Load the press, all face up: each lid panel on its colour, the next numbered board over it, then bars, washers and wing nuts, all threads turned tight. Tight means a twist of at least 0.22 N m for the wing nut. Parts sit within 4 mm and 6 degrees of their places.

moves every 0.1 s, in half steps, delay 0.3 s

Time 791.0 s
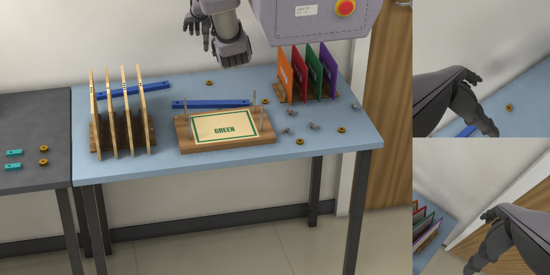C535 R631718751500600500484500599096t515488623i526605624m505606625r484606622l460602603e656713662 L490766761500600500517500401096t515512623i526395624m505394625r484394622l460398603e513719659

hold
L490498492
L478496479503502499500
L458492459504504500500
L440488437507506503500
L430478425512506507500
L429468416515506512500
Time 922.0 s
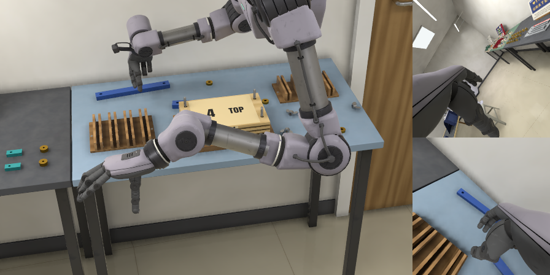C535 R437786724508595469475532591042t515519625i523576625m505575625r489540566l473537560e522720714 L443734523464589471593536494096t515512623i526395624m505394625r484394622l460398603e560721546

R475524572525498506500
R485514547518498505500
R493508523
hold
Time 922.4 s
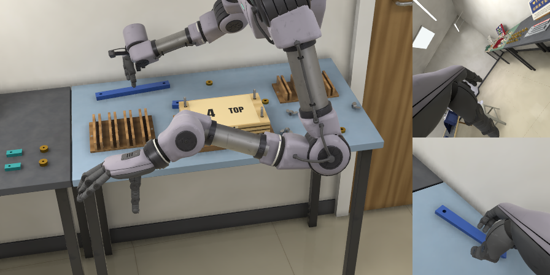C535 R428795748502600494473506596042t515519625i523576625m505575625r489540566l473537560e513720714 L443734523464589471593536494096t515512623i526395624m505394625r484394622l460398603e560721546

hold
hold
R500510500
R500522500501500502500
R500532500
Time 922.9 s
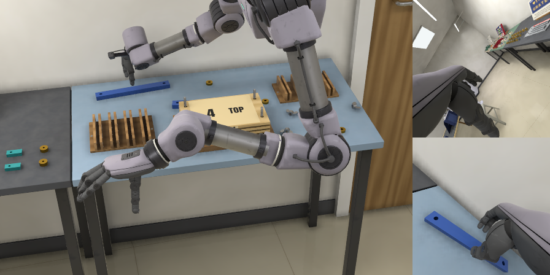C535 R427796753500600500472500596042t515519625i523576625m505575625r489540566l473537560e510720714 L443734523464589471593536494096t515512623i526395624m505394625r484394622l460398603e560721546

R502540499t500504500i500498500m500498500
R502538499t500507500i500495500m500495500
R500532500
R501520502t500505500i500495500m500495500
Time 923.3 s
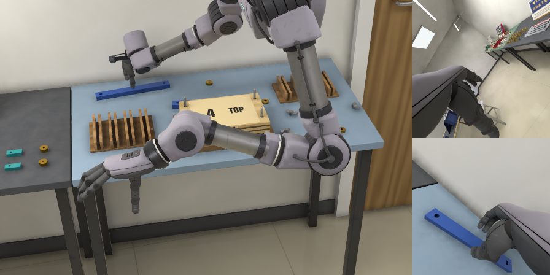C535 R427800753500600500472500596042t515519625i523576625m505575625r489540566l473537560e508721712 L443734523464589471593536494096t515512623i526395624m505394625r484394622l460398603e560721546

R500508500t500504500i500495500m500495500
Rt500504500i500495500m500495500
Rt500505500i500495500m500495500
Rt501505499i500497500m500497499
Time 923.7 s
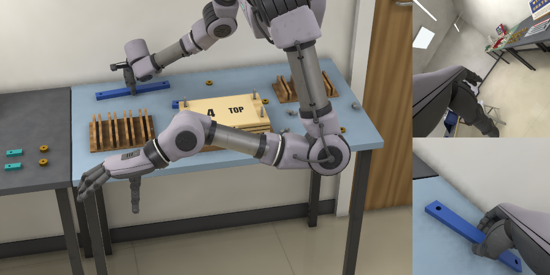C535 R427807753500600500472500596030t515525625i523571625m505570625r489540566l473537560e504721709 L443734523464589471593536494096t515512623i526395624m505394625r484394622l460398603e560721546

Rt502518494i499492497m500492496r500500498l500500498
Rt503530488i499486495m500486494r500500497
Rt504533486i499484494m500484493l500500497
R500498500i499483495r500500497
R500492500m500483493r500500497l500500498
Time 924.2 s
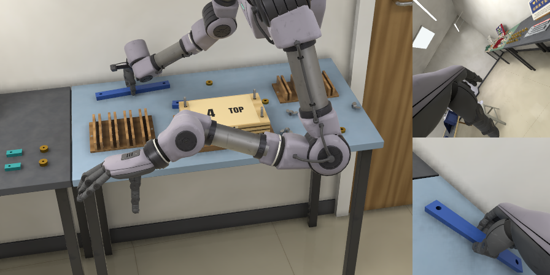C535 R427807753500600500472500596025t515527625i522567626m505567626r489540566l473537560e504721709 L443734523464589471593536494096t515512623i526395624m505394625r484394622l460398603e560721546

R498478501l500500498
R498466501r500500497l500500498
R499466503
R501472502r500501497l500501498
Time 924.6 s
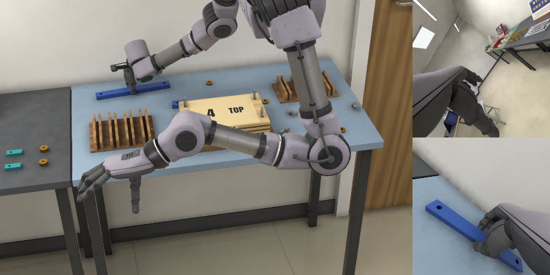C535 R427807753500600500472500596022t515530624i522567625m505567625r489540562l473537556e505721709 L443734523464589471593536494096t515512623i526395624m505394625r484394622l460398603e560721546

R498482501
hold
Rr500501498l500501498
R500498500
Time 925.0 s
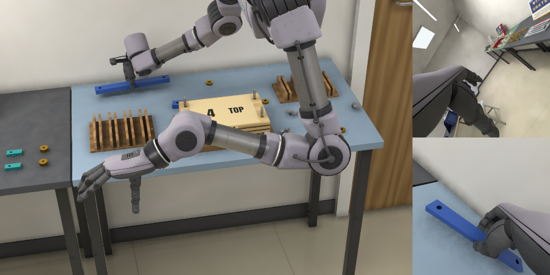C535 R427801753500600500472500596022t515530624i522567625m505567625r489540559l473537554e508721712 L443734523464589471593536494096t515512623i526395624m505394625r484394622l460398603e560721546

B498500499
B491501495
Rr500501500l500501499 B478504487
B464506478
